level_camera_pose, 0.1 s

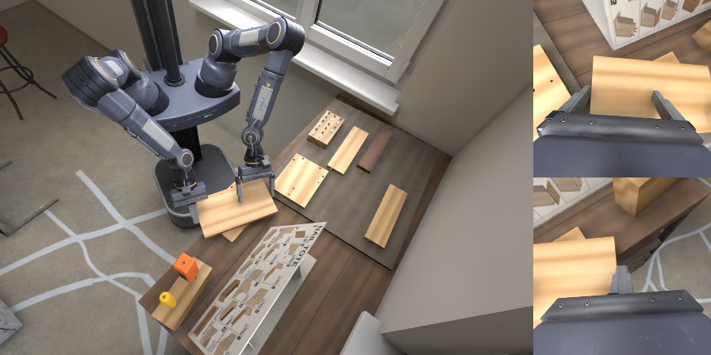R -157 936 409, 22 79 -57, -93 -2 -37, 0. L 48 924 503, 12 78 -61, -94 -11 -32, 110. Base. Camera 970, 8 84 53, 100 -9 0
R461734352522579443407498463000 L512731376512578439406489468110 B500500500

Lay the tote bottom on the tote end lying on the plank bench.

R463734354525579444408501461000 L509731375508578438405486471110
